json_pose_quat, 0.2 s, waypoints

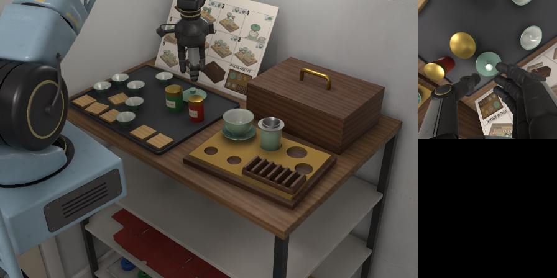R 759 377 108, 4 5 -100, 60 80 6, 29, tips 0 -27 175, 30 26 178, 0 25 178, -30 26 178. Base. Camera -197 -745 838, 56 62 -56, 73 -68 -3
{"arm": {"position": [0.759, 0.377, 0.108], "rotation": [0.009, 0.316, 0.948, 0.029], "gripper": 0.029, "thumb": [0.000, -0.027, 0.175], "index": [0.030, 0.026, 0.178], "middle": [0.000, 0.025, 0.178], "ring": [-0.030, 0.026, 0.178]}, "base": [0.000, 0.000, 0.000]}

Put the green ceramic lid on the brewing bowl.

{"arm": {"position": [0.762, 0.387, 0.079], "rotation": [0.011, 0.313, 0.949, 0.033], "gripper": 0.030, "thumb": [0.000, -0.028, 0.176], "middle": [0.000, 0.026, 0.178], "ring": [-0.030, 0.025, 0.177]}}
